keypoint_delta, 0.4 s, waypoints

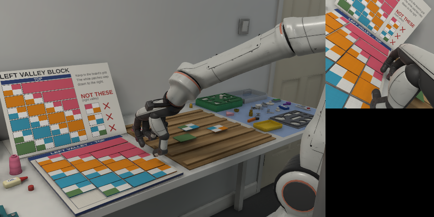R -36 431 938, -4 100 4, -60 -6 80, 33, tips 22 28 161, 22 105 162, 9 61 105, -14 57 94, -31 56 85. Base. Camera 479, 1 30 96, 100 -2 0

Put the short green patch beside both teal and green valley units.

R577504632511498487507503496t500500500i500500500m500500499r500500500l500500500 B500500500
